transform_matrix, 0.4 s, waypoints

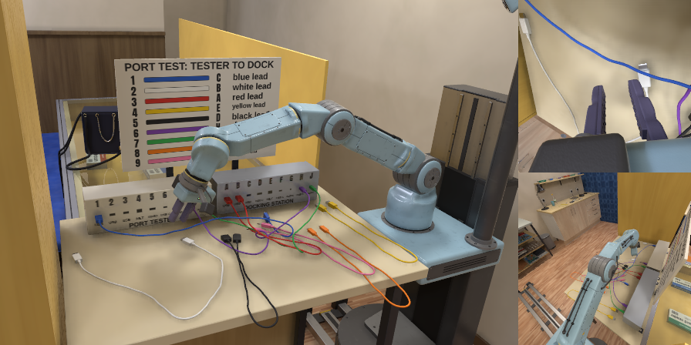R 827 18 84, 44 -11 -89, -84 -41 -36, 26. Base. Camera 1057 973 599, -39 -84 -38, -91 41 5
matrix: 0.331 -0.837 0.435 0.827 -0.904 -0.413 -0.107 0.018 0.269 -0.358 -0.894 0.084; gripper: 0.026
base: 0.000 0.000 0.000

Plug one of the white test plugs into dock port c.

matrix: 0.493 -0.853 0.172 0.783 -0.844 -0.516 -0.144 0.043 0.211 -0.075 -0.975 0.078
